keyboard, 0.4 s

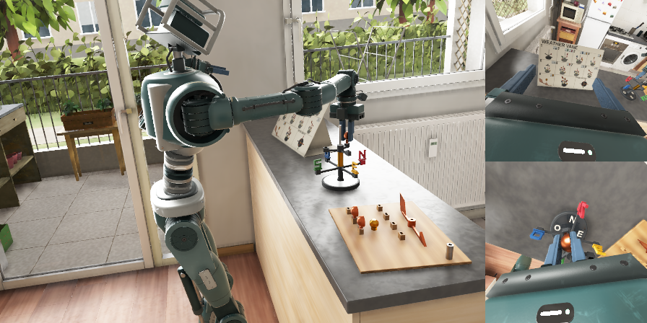R 335 450 1432, 0 100 -1, 75 -1 -66, 17. L -103 241 1930, 94 29 16, 16 1 -99, 110. Base. Camera 612, -3 33 94, 100 9 0

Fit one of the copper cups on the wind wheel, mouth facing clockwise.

R> f9 x17
